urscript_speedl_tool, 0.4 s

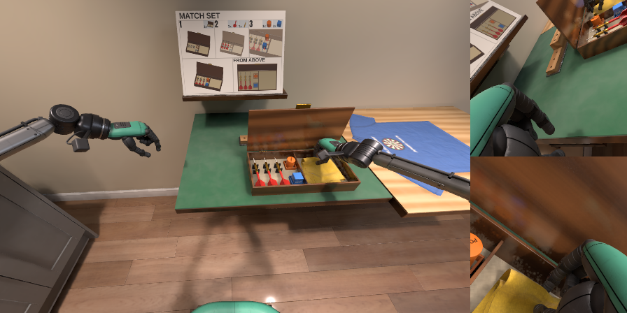R 327 477 482, -2 97 23, -7 -23 97, 6, tips 15 31 124, 16 62 125, 6 43 72, -10 42 62, -21 40 56. L -277 382 423, 22 97 13, -81 26 -52, 10, tips 15 -29 124, 15 -65 126, 7 -43 74, -10 -40 66, -21 -39 60. Base. Head 0 39. Camera 513, 0 69 72, 100 0 0

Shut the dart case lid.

speedl(in_tool([0.009, 0.003, -0.094, 0.00, 0.00, 0.00]), a=5) # right
rq_move(220) # right
set_thumb([0.000, 0.000, 0.000]) # right
set_index([0.000, -0.003, 0.000]) # right
set_middle([0.000, -0.001, 0.003]) # right
set_ring([0.000, 0.000, 0.008]) # right
set_little([0.001, -0.001, 0.004]) # right
speedl(in_tool([0.000, 0.000, 0.000, 0.00, 0.00, 0.00]), a=5) # left
rq_move(228) # left
set_thumb([0.000, 0.000, 0.000]) # left
set_index([0.000, 0.000, 0.000]) # left
set_middle([0.000, 0.000, 0.000]) # left
set_ring([0.000, 0.000, 0.000]) # left
set_little([0.000, 0.000, 0.000]) # left
set_base([0.000, 0.000, 0.000])
set_head([0.00, 0.00])
